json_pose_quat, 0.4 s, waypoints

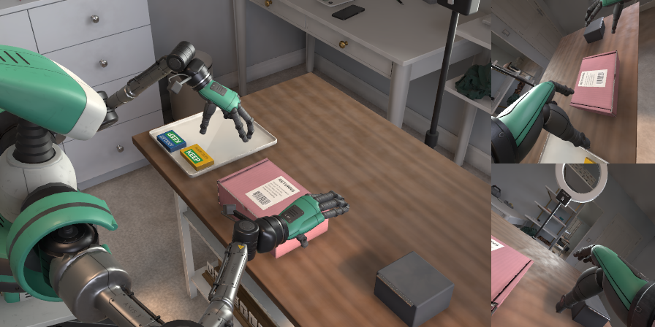R 579 -229 151, 66 8 -75, 74 10 66, 96, tips 15 -12 123, 21 106 124, 4 106 126, -12 107 122, -28 103 103. L 527 127 192, 0 -1 -100, -73 69 0, 96, tips 15 12 123, 23 -102 126, 6 -106 125, -10 -40 66, -21 -39 60. Base. Camera 13 -1014 1042, 36 71 -60, 88 -47 -3
{"right": {"position": [0.579, -0.229, 0.151], "rotation": [0.237, 0.617, 0.702, 0.264], "gripper": 0.096, "thumb": [0.015, -0.012, 0.123], "index": [0.021, 0.106, 0.124], "middle": [0.004, 0.106, 0.126], "ring": [-0.012, 0.107, 0.122], "little": [-0.028, 0.103, 0.103]}, "left": {"position": [0.527, 0.127, 0.192], "rotation": [0.003, 0.396, -0.918, 0.002], "gripper": 0.096, "thumb": [0.015, 0.012, 0.123], "index": [0.023, -0.102, 0.126], "middle": [0.006, -0.106, 0.125], "ring": [-0.010, -0.040, 0.066], "little": [-0.021, -0.039, 0.060]}, "base": [0.000, 0.000, 0.000]}

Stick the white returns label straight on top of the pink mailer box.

{"done": true}
